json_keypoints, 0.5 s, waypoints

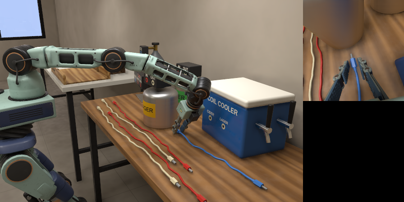R 584 -303 26, 10 54 -83, 98 -20 -1, 30. Base. Camera -205 -1123 542, 58 75 -32, 79 -61 -1
{"arm": {"points": [571.9, -368.3, 125.6, 559.9, -298.1, 25.8, 608.6, -308.2, 25.3]}, "base": [0.0, 0.0, 0.000]}

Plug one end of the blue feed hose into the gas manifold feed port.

{"arm": {"points": [572.1, -368.4, 125.9, 574.3, -301.3, 25.9, 594.6, -305.5, 25.7]}, "base": [0.0, -0.5, 0.000]}
